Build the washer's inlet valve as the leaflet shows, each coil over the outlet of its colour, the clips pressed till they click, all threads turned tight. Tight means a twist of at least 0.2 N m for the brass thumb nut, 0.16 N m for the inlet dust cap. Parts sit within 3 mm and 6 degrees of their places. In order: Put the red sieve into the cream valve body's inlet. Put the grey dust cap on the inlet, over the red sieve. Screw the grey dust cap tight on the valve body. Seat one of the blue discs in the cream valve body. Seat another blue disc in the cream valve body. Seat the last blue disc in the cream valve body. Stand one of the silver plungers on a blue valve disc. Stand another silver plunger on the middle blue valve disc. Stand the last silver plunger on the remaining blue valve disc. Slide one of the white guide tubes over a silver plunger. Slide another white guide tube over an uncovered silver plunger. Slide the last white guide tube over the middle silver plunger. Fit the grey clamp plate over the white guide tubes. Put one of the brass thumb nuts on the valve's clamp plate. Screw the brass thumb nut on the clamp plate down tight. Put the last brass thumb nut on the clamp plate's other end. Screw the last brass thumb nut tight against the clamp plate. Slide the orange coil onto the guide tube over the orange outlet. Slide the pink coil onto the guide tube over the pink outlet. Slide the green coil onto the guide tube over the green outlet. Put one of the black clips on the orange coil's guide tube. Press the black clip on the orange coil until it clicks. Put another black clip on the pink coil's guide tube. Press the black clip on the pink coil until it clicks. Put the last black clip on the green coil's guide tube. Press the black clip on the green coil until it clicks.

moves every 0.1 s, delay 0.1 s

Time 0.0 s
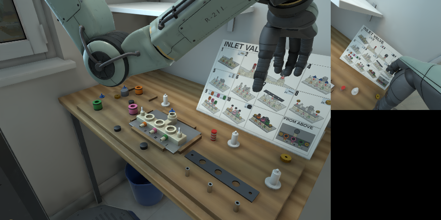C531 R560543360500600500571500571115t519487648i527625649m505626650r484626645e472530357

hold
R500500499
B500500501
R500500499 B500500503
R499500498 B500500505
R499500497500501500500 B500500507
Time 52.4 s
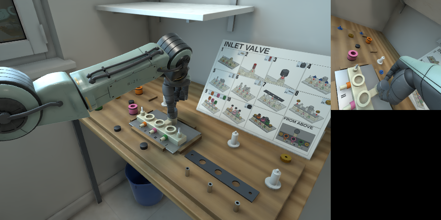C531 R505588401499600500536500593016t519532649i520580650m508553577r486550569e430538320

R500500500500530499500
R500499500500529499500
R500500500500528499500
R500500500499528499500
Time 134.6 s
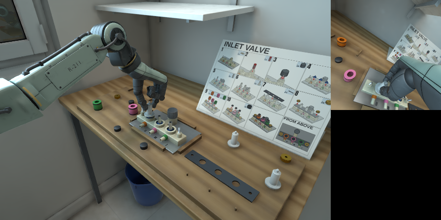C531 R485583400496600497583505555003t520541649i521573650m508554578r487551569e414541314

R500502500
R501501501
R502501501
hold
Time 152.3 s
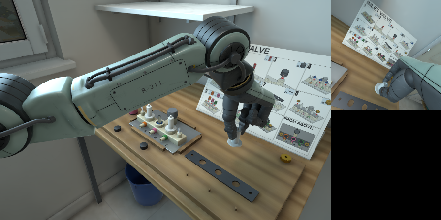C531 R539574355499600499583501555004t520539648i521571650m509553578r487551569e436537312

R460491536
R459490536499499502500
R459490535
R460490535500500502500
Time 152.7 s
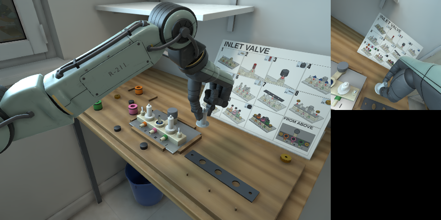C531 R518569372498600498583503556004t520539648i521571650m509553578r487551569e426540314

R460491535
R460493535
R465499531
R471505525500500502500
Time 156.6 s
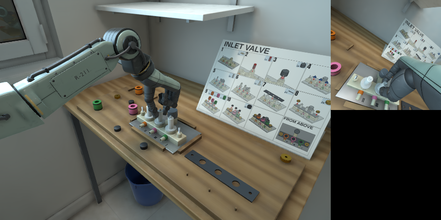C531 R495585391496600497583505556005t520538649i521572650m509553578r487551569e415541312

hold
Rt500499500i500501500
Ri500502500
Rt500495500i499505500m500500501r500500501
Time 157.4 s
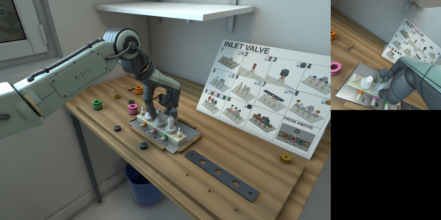C531 R495585391496600497583505556015t520531649i520580650m508551584r487549576e415541312

R500498500m500502504r500500503
R500494500m500500503r500500502
R500488500m500500503
R500484500
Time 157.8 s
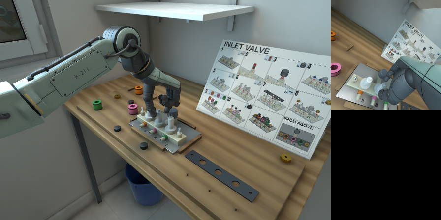C531 R495582391496600497583505556016t519531649i520581650m508552589r487549579e415541312

R500482500m500501501
R500484500
R500490500
hold
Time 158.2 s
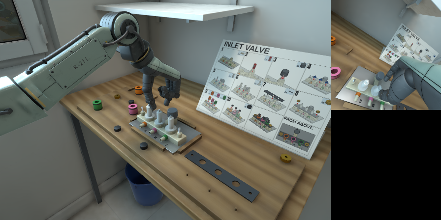C531 R495575391496600497583505556016t519531649i520581650m508552590r487549579e417541313

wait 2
Rt500499500i500502500
Rt500490502i500513502m499501513r500498506
Rt500474503i500528502m498511537r499502531
Rt500465500i503532500m497545554r497526557
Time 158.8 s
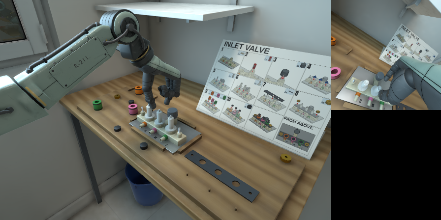C531 R495575391496600497583505556027t519525650i520590652m507552599r487547584e417541313

Rt500468496i503525497m498569542r496569556
Ri506517497m499558519r498567531
Rr500545506
Rm500509499r501520498
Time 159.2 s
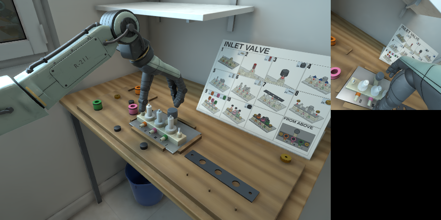C531 R495576391496600497583505556115t519488647i526624649m505623650r483617647e417541313

Rm500503500
hold
hold
hold
R505502492t500508502i500495501m500497500r500498500
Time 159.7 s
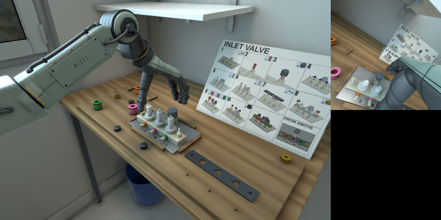C531 R495575391496600497583505556115t519487647i527625649m505626650r484626646e417541313

R512505484501499500500t500511502i500491501m500494500r500494500
R519509475502498500500t500513501i500489501m500491500r500491500
R524512468502498499500t500512500i500490500m500490500r500490500
R527513464502498499500t500510500i500491500m500490500r500490500
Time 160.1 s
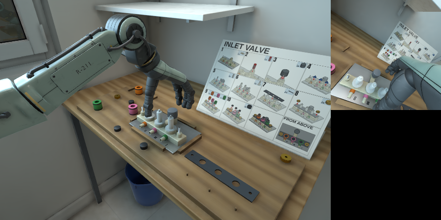C531 R502578383496600499582504558096t519500649i527614650m505618650r484618646e416541310

R528513462501498499500t500509500i500490500m500490500r500490500
R529513462501498499500t500510500i500490500m500489500r500490500
R529513463501498499500t500510500i500490500m500489500r500489500
R529514462501498499500t500509500i500490500m500489500r500489500
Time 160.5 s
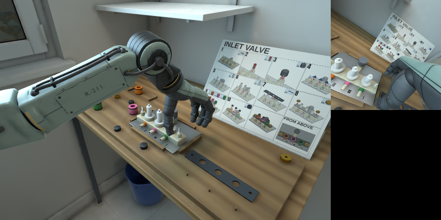C531 R517585365497600502579502561067t519514649i527599650m505602650r484603646e420541309

R528514462501498499500t500509500i500489500m500489500r500489500
R526513466501499499500t500508500i500489500m500489500r500490500
R522512471501499499500t500508500i500494500m500490500r500490500
R516511479501498499500t500508500i500495500m500495500
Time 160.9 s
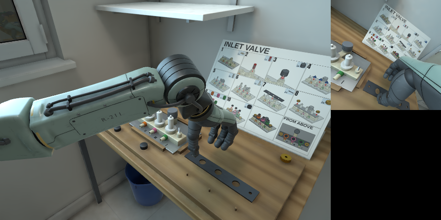C531 R528591351497600504578500563045t519524649i527587650m505590650r484591646e426540307

R510509487t500503500i500496500m500495500r500495500
R505505494t500499500i500498500m500499500r500496500
R501503498500500500500t500503499i500496499m500497499
R500502499t500502500i500499500m500498500
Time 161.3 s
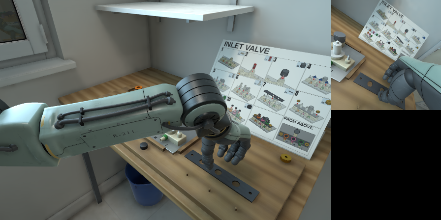C531 R532594347497600505576499564037t519528649i527583650m505585650r484584646e429540307

Rt500503500i500498500m500499500
Rt501505499i500497500m500499500
Rt500501500i501500500
Rt500499500i500502500
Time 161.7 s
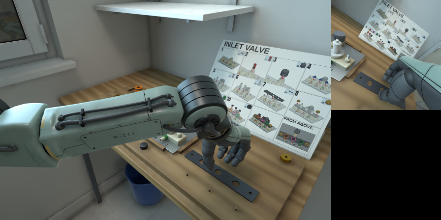C531 R532594346497600505577499564029t520533648i527580650m505583650r484583646e429540307

Ri500502500
hold
hold
R499508500
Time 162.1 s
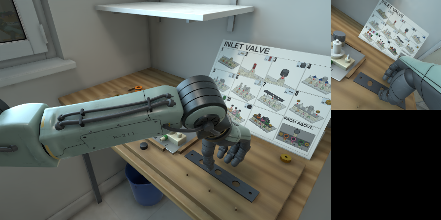C531 R532594346497600505577499564032t519531649i527582650m505582650r484583646e429540307

R499515500500499500500
R499514500
R500509500t500502500i500498500m500499500r500498500
R500505500t500505500i500495500m500495500r500495500
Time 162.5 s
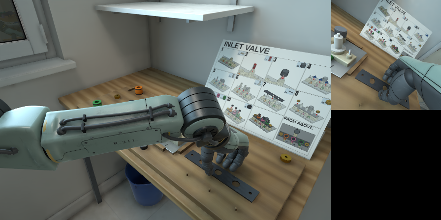C531 R532600346497600505576499565031t519531649i527581650m505582650r484582646e429540307

Ri500495500r500495500
Rt500499500i500495500m500501500r500495500
Rt500498500i500495500m500501500r500498500
Ri500494500r500500499
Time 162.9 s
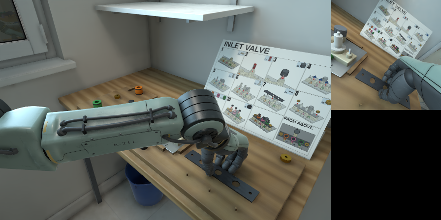C531 R532600346497600505576499565027t519532649i527576650m505581650r484578646e429539307

Ri500494500
Ri500493499
R499502499500500500500i500492499
Rt500503500i500497499m500499500r500501500
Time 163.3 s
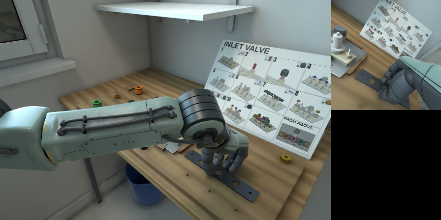C531 R532600347498600506576498565025t519531649i527570651m505581650r484578645e429539307

Rt500507498i500496498m500498499
Rt501511498i500494498m500497499
Rt501510498i500493498
hold
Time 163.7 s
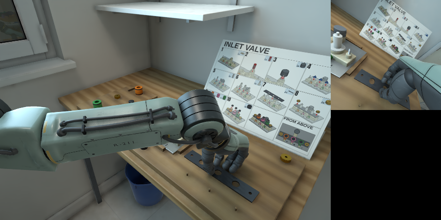C531 R532600346498600506576498565019t520536648i528571651m505578649r484579645e429540307

hold
R499502500t501509498i499492497m500499500
R499501500t501515495i499488495m500497499r500499500
R499499500t502517495i499487495
R499497500
R500492500r500499500
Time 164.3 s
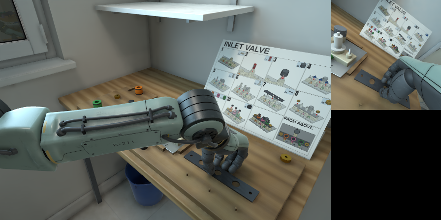C531 R532599346497600505576499565018t519537648i527571650m505578649r484578645e429540307

R500488500
R499483500r500499500
R498477502
R495469507
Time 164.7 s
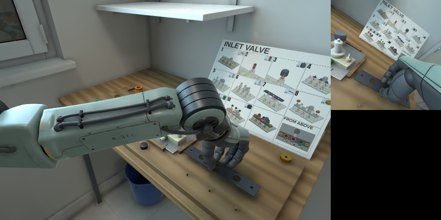C531 R531590347498600505576498565018t519537648i527571650m505578649r484577645e428540307

R490463513
R483464522r500499500
R476469531
R471478537
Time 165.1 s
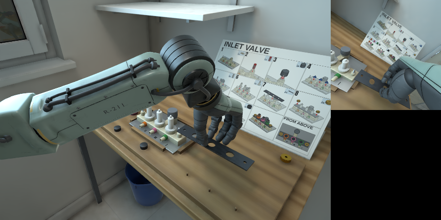C531 R524577356498600505576498565018t519537648i527571650m505578649r484576645e424540308

R468486540
R467490542
R467492541501501500500
R468494541
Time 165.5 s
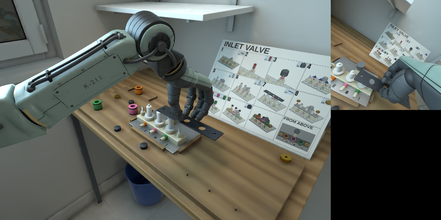C531 R509572373498600505577498564018t519537648i527571650m505578649r484576645e417541309

R468496540
R471498536
R476501530
R483504521
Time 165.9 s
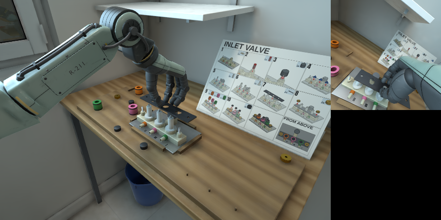C531 R495571389498600505577498564018t519537648i527571650m505578649r484576645e414542310

R490506513
R496506506
R499503502
R499501500
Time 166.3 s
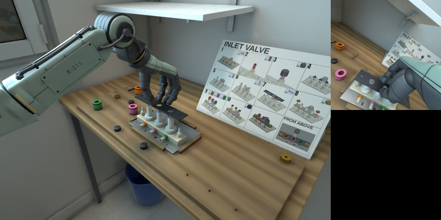C531 R492574393498600506577498564018t519537648i527571650m505578649r484576645e413542310

hold
hold
hold
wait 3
R501503500499500501500
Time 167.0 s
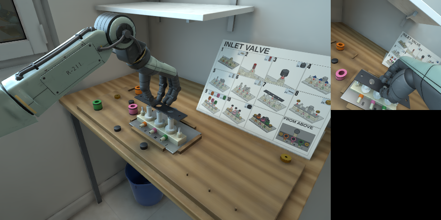C531 R492574393498600506577498564018t519537648i527571650m505578649r484576645e413542310

R501507501
R501509501
R500508500
R500506500
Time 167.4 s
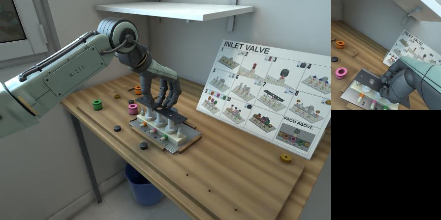C531 R493578393497600505577499564018t519537648i527571650m505578649r484576645e414542310

R500505500
R500506499
R499509499
R499508500
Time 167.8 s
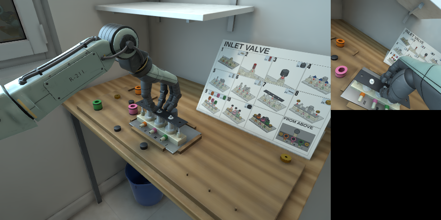C531 R492582393497600505577500564018t519537648i527571650m505578649r484576645e413542309

R500506500
R500504500
R500505500
R500507500
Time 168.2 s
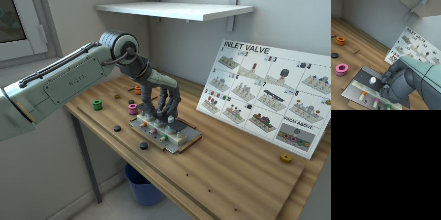C531 R493585393497600505577499564018t519537648i527571650m505578649r484576645e413542309

R500509500
R500509500
R500507500
R500503500
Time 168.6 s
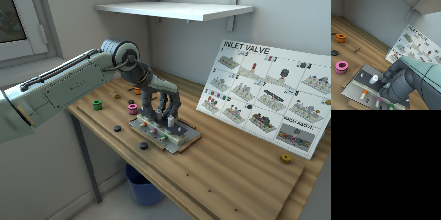C531 R493588393497600505577499564018t519537648i527571650m505578649r484576645e412542308

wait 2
R500501500t502516495r500499500
Rt502512496i500492497m500498499r499500500
Rt501503499i500502499m500501500r500502500
Rt501497501i500508500m500502501r500504501
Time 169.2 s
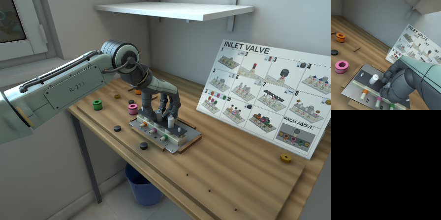C531 R492588393497600505577499564018t519537648i528571650m505578649r484576645e412542308

Rt500496501i500509500
Rt500495501r500502500
Rt500498500i500502500m500502501
Rm500503501
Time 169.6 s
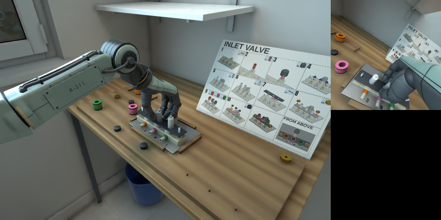C531 R492588393497600505577499564027t519533649i527580650m505578650r484580645e412542308

R500500500
R500498500
R500495501m501503501
R500490501m501501500
R500485500m500499500
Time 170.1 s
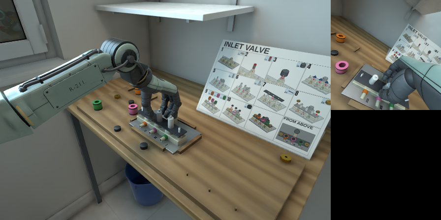C531 R492587393497600505577499564028t519533649i527580650m506581650r484580645e412542308

R500482499
R500482500
R500483500
R500484500
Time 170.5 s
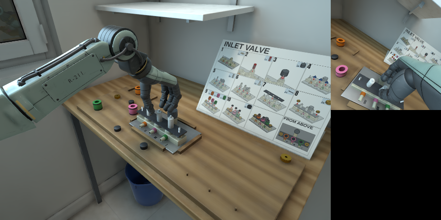C531 R492579393497600505577499564027t519533649i527580650m505580650r484580645e413542309

R500490500
R500497500
hold
hold
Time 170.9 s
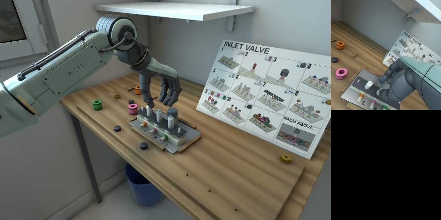C531 R492575393497600505577499564027t519533649i527580650m505580650r484580645e414542310

hold
Rt500495501i500507502m500502500r500499500
Rt500481503i501521503m500514502r501486492
Rt500467502i502531502m501530502r502473472
Rt500464498i503536497m503537500r502471449
Rt500473496m503530497r503487451
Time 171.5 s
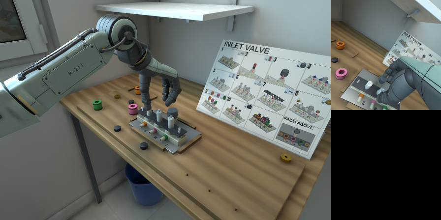C531 R492575393497600505577499564079t519507652i529608653m506603653r484556624e414542310

Rr500497471
Rr500499490
Rr500500494
R499500501t500505501i500498500m500498500
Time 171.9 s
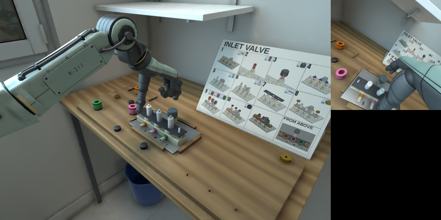C531 R492575393497600505577499564115t519487647i531625649m508625650r487547584e414542310

R494502508500498500500t500509501i500495500m500494500
R488504516499495500500t500511501i500492500m500491500
R482506525499493499500t500511500i500491500m500490500
R477508533500493499500t500510500i500491500m500489500
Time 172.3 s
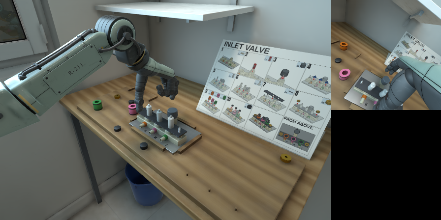C531 R487577399497600503572500569097t519500649i530615650m508616649r487549580e414541311

R474509537500493500500t500510500i500490500m500489500
R473510537500493500500t500510500i500490500m500489500
R472509537500493500500t500511500i500490500m500490500
R472509537500493499500t500511500i500490500m500490500
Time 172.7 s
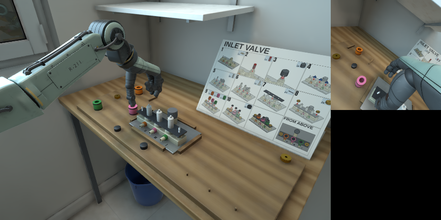C531 R476581413498600502566500575073t519511649i530604650m508603650r487549580e415541316

R473509538500493499500t500510500i500489500m500490500
R473509537500493500500t500509500i500489500m500489500
R472509537500493500500t500509500i500489500m500489500
R473509537500493500500t500499500i500499500m500499500
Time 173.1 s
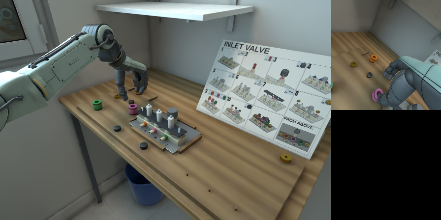C531 R462586432499600501556500583044t519525649i530588650m508588650r487549580e416539325

R473510537500493500500t501506499i500497500m500497499r500500498
R473510537501493500500t500501500m500498500r500500499
R475510534501493500500t500503500i500496500m500496500r500500501
R479510529500493500500t500501500i500499500m500500501r500500501
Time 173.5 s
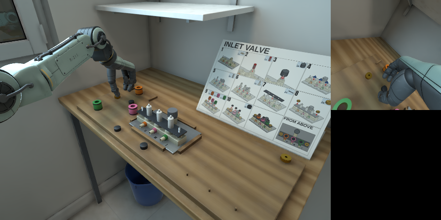C531 R449590447499600500547500588038t520527649i530585650m508585649r487549579e416536336

R485509521500494500500t501510498i500495499m500496499r500500498
R490507514501495500500t500501500i500498500m500498500r500499500
R495505506501496500500t500505499i500497499m500497499r500500499
R498503502t499496501i500501501m500501501r500500501
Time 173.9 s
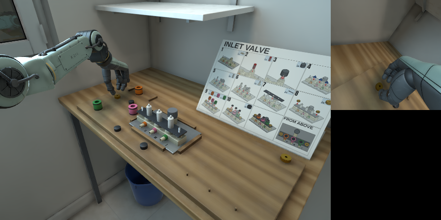C531 R444594454500600500539500592031t520532648i530582649m508582649r487548579e416534341

hold
hold
hold
hold
hold
